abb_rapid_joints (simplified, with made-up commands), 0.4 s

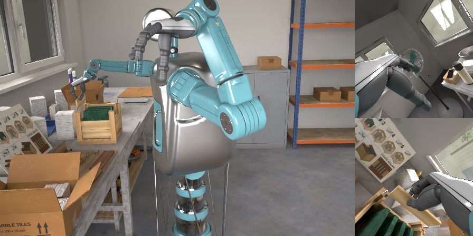R joints 45 82 -31 64 84 -52 -12, 475 -694 254, 7 -11 -99, 97 -20 9, 4, tips 15 37 124, 23 57 126, 7 57 125. L joints -49 75 133 127 67 -115 38, 215 563 571, 40 32 -86, -57 -64 -51, 96, tips 15 12 123, 21 -106 124, 4 -106 125. Torso joints 349. Base. Camera 309 1302 666, -19 -94 -27, -98 21 -3
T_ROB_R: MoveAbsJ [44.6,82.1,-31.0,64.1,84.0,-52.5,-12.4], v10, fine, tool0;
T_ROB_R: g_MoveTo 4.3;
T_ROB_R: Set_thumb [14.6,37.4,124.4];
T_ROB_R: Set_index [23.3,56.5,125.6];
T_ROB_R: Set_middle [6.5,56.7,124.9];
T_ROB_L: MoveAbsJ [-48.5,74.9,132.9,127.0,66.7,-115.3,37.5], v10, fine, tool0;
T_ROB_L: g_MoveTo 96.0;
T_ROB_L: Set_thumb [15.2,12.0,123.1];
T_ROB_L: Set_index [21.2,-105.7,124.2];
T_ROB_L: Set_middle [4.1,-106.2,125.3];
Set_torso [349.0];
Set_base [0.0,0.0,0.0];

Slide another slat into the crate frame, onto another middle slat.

T_ROB_R: MoveAbsJ [42.3,83.2,-31.3,64.8,86.2,-50.4,-11.6], v30, fine, tool0;
T_ROB_R: g_MoveTo 0.0;
T_ROB_R: Set_thumb [16.9,50.2,119.9];
T_ROB_R: Set_index [22.9,50.7,123.6];
T_ROB_R: Set_middle [6.1,51.2,123.0];
T_ROB_L: MoveAbsJ [-48.6,74.9,132.9,127.1,66.7,-115.3,37.6], v10, fine, tool0;
T_ROB_L: Set_thumb [15.1,11.9,123.1];
